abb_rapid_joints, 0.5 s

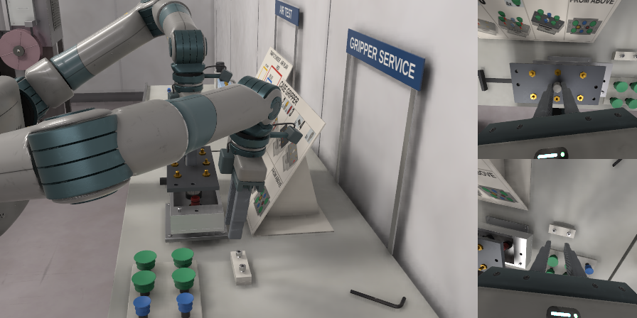R joints 113 36 -106 93 -62 87 -135, 605 -186 107, -13 11 -98, 13 -98 -13, 34. L joints 122 24 -104 109 -62 82 -85, 512 62 147, -1 1 -100, 27 -96 -1, 21. Torso joints 598. Base. Camera 571 -1010 584, 5 92 -38, 100 -5 1
T_ROB_R: MoveAbsJ [113.4,35.9,-106.0,92.6,-61.6,87.0,-134.8], vmax, fine, tool0;
T_ROB_R: g_MoveTo 34.2;
T_ROB_L: MoveAbsJ [122.2,23.9,-103.6,108.7,-61.9,82.0,-85.4], vmax, fine, tool0;
T_ROB_L: g_MoveTo 21.0;
Set_torso [597.7];
Set_base [0.0,0.0,0.0];

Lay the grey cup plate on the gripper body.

T_ROB_R: MoveAbsJ [112.8,37.0,-105.3,96.8,-70.9,87.0,-153.7], vmax, fine, tool0;
T_ROB_R: g_MoveTo 31.2;
T_ROB_L: MoveAbsJ [120.4,18.0,-103.8,104.7,-63.0,80.0,-83.8], vmax, fine, tool0;
T_ROB_L: g_MoveTo 0.0;
Set_base [-0.2,0.0,0.0];
